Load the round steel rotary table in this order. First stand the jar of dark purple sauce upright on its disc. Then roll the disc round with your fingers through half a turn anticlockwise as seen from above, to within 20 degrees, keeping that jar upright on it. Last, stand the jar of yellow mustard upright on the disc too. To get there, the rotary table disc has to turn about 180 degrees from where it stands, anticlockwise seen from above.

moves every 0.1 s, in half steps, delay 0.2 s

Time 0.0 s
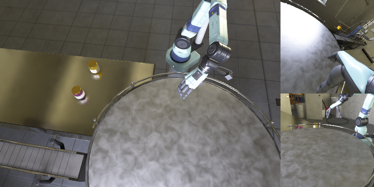C565 R558713355500600500419500441096t515488623i521606624m504606625r487607622l472604602e593661469

hold
R483502502
R459508503497502500500
R425514507494506501500
R400518510492508501500
R379522513492510501500
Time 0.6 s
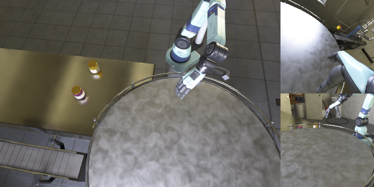C565 R552714355500600499419499442096t515488623i521606624m504606625r487607622l472604602e591660469

R372522515492510501500
R368524517490510502500
R368524520488512503500
R368524520488512503500
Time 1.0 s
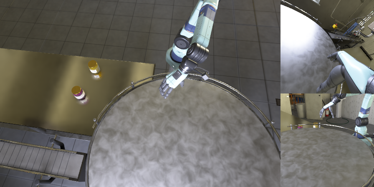C565 R530718358499600493415496447096t515488623i521606624m504606625r487607622l472604602e586659468

R369524523486514502500
R370526524486514502500
R369526529485516503500
R371526530485516503500
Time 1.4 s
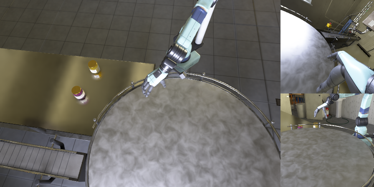C565 R509722361498599486412492454096t515488623i521606624m504606625r487607622l472604602e583659465

R371526533485518503500
R372526535482518503500
R373526537482520503500
R372526541479520504500
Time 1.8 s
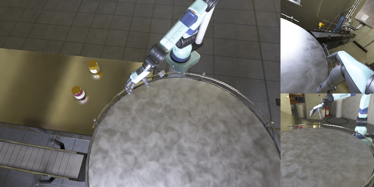C565 R483727367494597476407486465096t515488623i521606624m504606625r487607622l472604602e578660456

R374528542479522504500
R374528548476524504500
R378528550476526504500
R378530556475526503500
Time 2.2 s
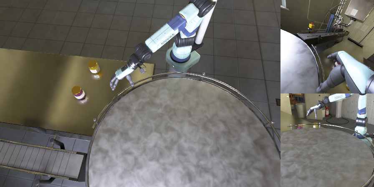C565 R460732374488593465404480480096t515488623i521606624m504606625r487607622l472604602e569661449

R381530559473528504500
R383530563471530505500
R386530565471532505500
R387530571469534503500
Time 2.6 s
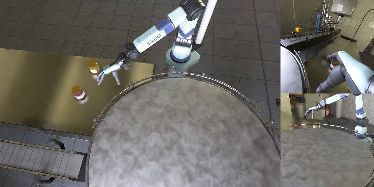C565 R438737384479586453403477500096t515488623i521606624m504606625r487607622l472604602e555663447

R392532570468534505500
R400536571468534505500
R409542565468534505500
R417550559468534505500
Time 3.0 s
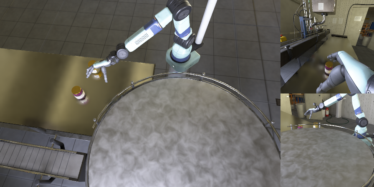C565 R418742396466575443406477524096t515488623i521606624m504606625r487607622l472604602e539665452

R424558550468534505500
R432570540468534505500
R440578534468534505500
R449588526468534505500
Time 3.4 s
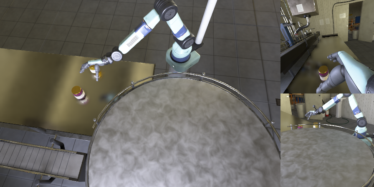C565 R405750405454564438413480545096t515488623i521606624m504606625r487607622l472604602e527669455

R457596519468534505500
R464604510468532505500
R472608506469532503500
R480596499473528504500
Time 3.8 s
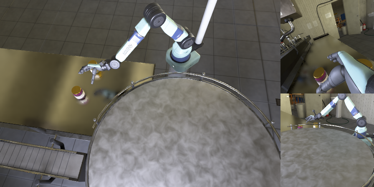C565 R394768409437548439427490567096t515488623i521606624m504606625r487607622l472604602e509682452

R490578497480522502500
R493550497488514503500
hold
hold
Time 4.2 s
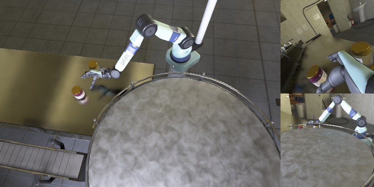C565 R391782409428538442438499578096t515488623i521606624m504606625r487607622l472604602e500693447

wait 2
R498502499t500501500i500499500m500499500r500499500l500499500
R484508487t500505501i500495501m500495500r500495500l500497502
R464516474t500504501i500494501
R443524459t500506501i500494501m500495500r500495500
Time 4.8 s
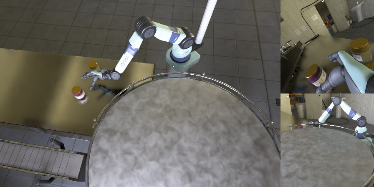C565 R391783409427537443438500579096t515489623i521605625m504606625r487606622l472603603e499694446

R432530451t500503501i500499500m500499500r500496500l500496502
R435530450t500508501i500497500m500499500
R443526457t500501500i500499500m500497500
R453522465t500505501i500497501m500498500
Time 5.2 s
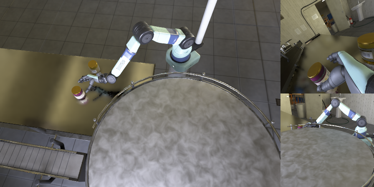C565 R381788402427537443438500579090t515495625i521599625m504601625r488599622l472600605e494705441

R463518473t500498499i500501500m500498500
R478512482
hold
hold
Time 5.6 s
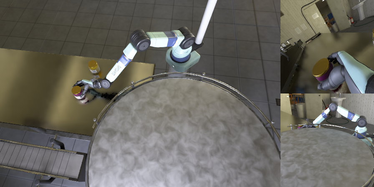C565 R372792396427537443438500579085t515498625i521597626m504599625r488599622l472598605e490713438

Rt500506500i500496500m500495500r500495500
hold
Rt500506500i500496500m500495500r500495500
Rt500506500i500496500m500495500r500495500
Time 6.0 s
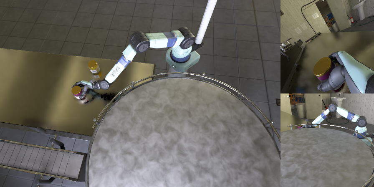C565 R372792395427537443438499579079t515501624i521595626m504595625r488595622l472598605e490713438

Rt500506500i500496500m500495500r500495500
Rt500501500i500496500m500495500r500495500
Ri500496500m500495500r500495500l500503499
Ri500496500m499500500r500495500
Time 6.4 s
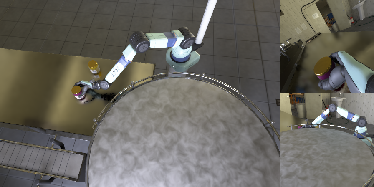C565 R372792395427537443438499579070t515504624i521589626m504589625r488588622l472599605e490713438

Ri500496500m500501500r500495500
Ri500496500r500501500
Ri500496500
Ri500495500
Rt500513501i500495500m500497500r500499500l500499501
Rt501527498i500489499m500493499r500497500
R500498500t502537495i500483498m500490499r500496500l500498501
R500494500t502534495i499482498r500495500l501500500
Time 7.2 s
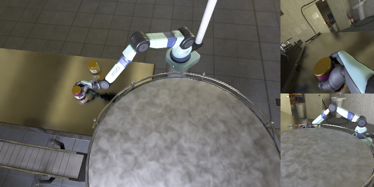C565 R372792395427537443438500579067t515505625i521584626m504588625r488587622l472599605e490713438

R500488500t502534494i499480498m500490499
R500482500l500499500
R500480500
R500484500
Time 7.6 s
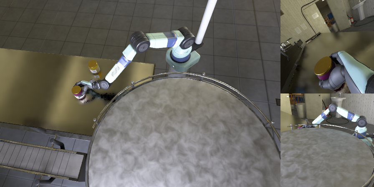C565 R372791395427538443438500579064t515507625i520584625m504588625r487587622l473599605e491713438

R500490500l500489504
hold
hold
hold
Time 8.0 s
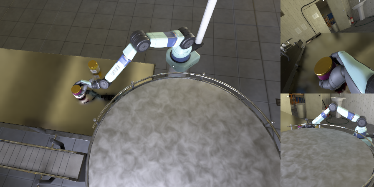C565 R372789395427537443438500579064t515507624i520584625m504588625r487587622l472592608e491712438

hold
R510476498500494500500
R518450494500488500500
R530418488500482500500
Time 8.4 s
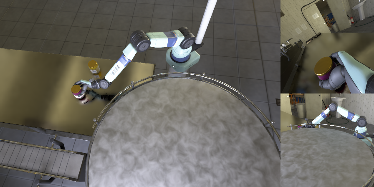C565 R372789395427537442438500578064t515507624i520584625m504588625r487587622l472586610e491711439

R538400484500476497500
R545386482498472499500
R548380482500472500500
R549382480500472500500
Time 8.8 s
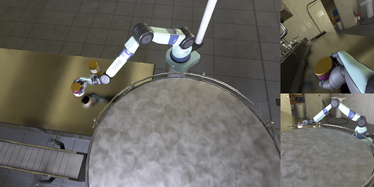C565 R379772392436537433428500569064t515507624i520584625m504588625r487587622l472586610e498697445

R553384476500470500500
R558390475500468500500
R568396470500468500500
R579404466500466500500
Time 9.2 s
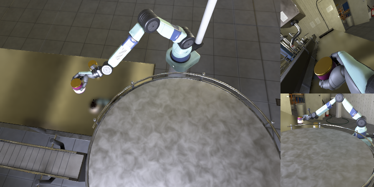C565 R387754388447537424418500557064t515507624i520584625m504588625r487587622l472586610e504686452

R587414462500466500500
R595428458500466500500
R602440453500466500500
R606456451500466500500
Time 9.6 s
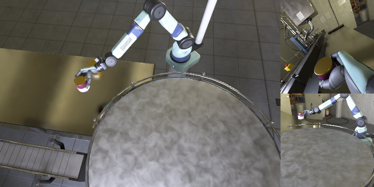C565 R404736380466537414407500537064t515507624i520584625m504588625r487587622l472586610e515674466

R608466448500468500500
R611480448500468500500
R613490445500468500500
R614498448500470500500
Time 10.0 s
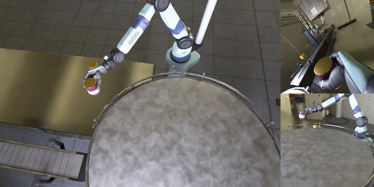C565 R424730371484537409402500517064t515507624i520584625m504588625r487587622l472586610e519670475

R615500446500470500500
R615500446500470500500
R612502446500470500500
R613502445500470500500
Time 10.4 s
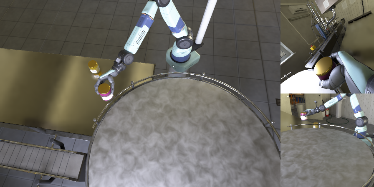C565 R445730361501538407400500499064t515507624i520584625m504588625r487587622l472586610e519670481

R613502445500470500500
R613500445498470499500
R613502445501470498500
R612500446501470498500
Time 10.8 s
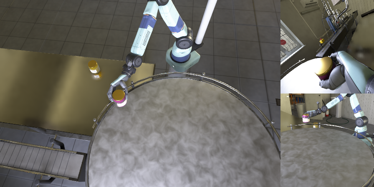C565 R467730351518537409402500481064t515507624i520584625m504588625r487587622l472586610e518671483

R615500446500470500500
R613500445500470500500
R615502443500470500500
R613502445500470500500
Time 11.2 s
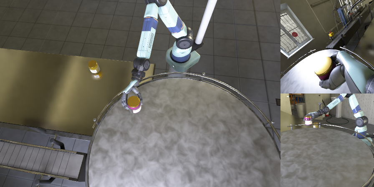C565 R488731341534538414407500463064t515507624i520584625m504588625r487587622l472586610e514673480

R615502446500470500500
R613502445500472500500
R615506443500472500500
R611520445500470500500
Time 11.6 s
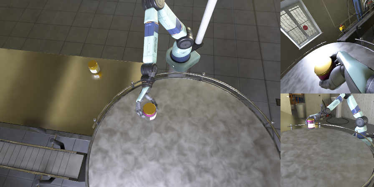C565 R509731331550538422416500446064t515507624i520584625m504588625r487587622l472586610e510676474

R607536447500468500500
R594554453500470500500
R582564458500472500500
R559562471500478500500
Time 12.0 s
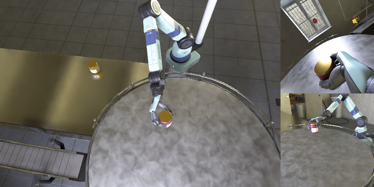C565 R529737321563538432427500431064t515507624i520584625m504588625r487587622l472586610e503683463

R539550480500484500500
R519528492500492500500
R507512498500496500500
hold
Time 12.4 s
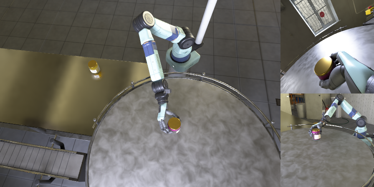C565 R538746317570538440435500424064t515507624i520584625m504588625r487587622l472586610e497692456

hold
hold
R498504499
R498508499
R500514500
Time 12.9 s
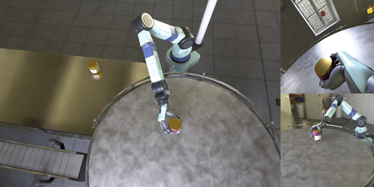C565 R538747317571537440436500423064t515507624i520584625m504588625r487587622l472586610e495695455

R500514500t502526497i500485499m500492499r501496500
Rt501509500i500495500m500497500r500499500
R499502502t500499500i500501500m500501500r500501500l500501500
R499500502t500497500i500503500m500503500r500503500
